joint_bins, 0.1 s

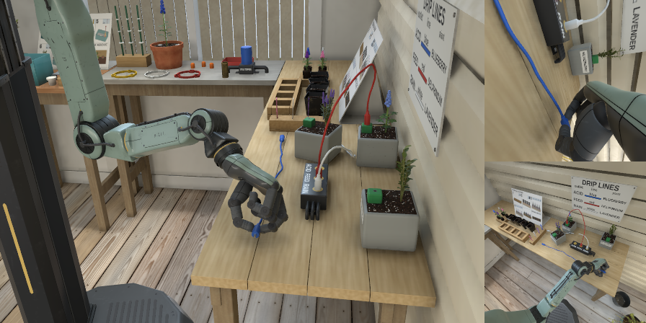R joints 32 -1 110 -24 -60 -27, 470 -363 838, -18 -64 -74, 96 -29 1, 3, tips 22 40 129, 24 70 131, 8 54 76, -14 50 68. Torso joints 640. Base. Camera 384 -1158 1385, 7 90 -43, 99 -10 -5

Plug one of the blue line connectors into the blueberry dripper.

129 127 130 130 128 127 0 128 128 128 128 128 128 128 128 128 128 129 127 128 128 128 128
